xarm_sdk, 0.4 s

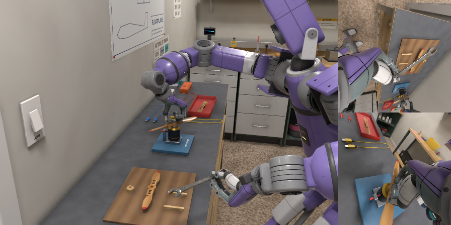R 460 -248 103, 0 0 -100, -92 -40 0, 8, tips 18 31 106, 18 64 108, 6 43 74, -10 40 66. L 420 243 150, 43 -90 0, 0 0 100, 0, tips 16 -40 124, 24 -54 125, 6 -53 124, -10 -38 58. Base. Camera 623 916 583, -11 -93 -35, -99 12 1
right.set_servo_cartesian([459.6, -248.0, 102.8, -179.7, -0.1, -66.4])
right.set_gripper_position(69)
right.move_thumb(17.9, 30.5, 106.2)
right.move_index(18.1, 63.5, 108.2)
right.move_middle(6.5, 43.2, 74.4)
right.move_ring(-10.0, 40.0, 65.9)
left.set_servo_cartesian([420.4, 243.4, 149.5, 89.9, -0.2, 25.6])
left.set_gripper_position(0)
left.move_thumb(16.2, -39.6, 124.1)
left.move_index(24.1, -53.8, 125.1)
left.move_middle(5.6, -52.6, 124.2)
left.move_ring(-9.9, -38.1, 58.4)
base.move(0.0, 0.0, 0.0)

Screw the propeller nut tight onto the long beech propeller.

right.set_servo_cartesian([460.1, -247.7, 103.7, -179.9, -0.1, -66.0])
right.set_gripper_position(6)
right.move_thumb(16.9, 35.5, 106.2)
right.move_index(18.1, 58.3, 108.2)
right.move_middle(6.5, 43.2, 74.5)
right.move_ring(-9.9, 40.0, 65.8)
left.set_servo_cartesian([420.4, 243.2, 149.8, 89.9, -0.3, 25.6])
left.move_thumb(18.0, -64.2, 113.2)
left.move_index(20.7, -42.0, 120.1)
left.move_middle(5.1, -41.7, 118.1)
left.move_ring(-9.9, -38.0, 58.4)
base.move(0.0, -0.1, 0.0)
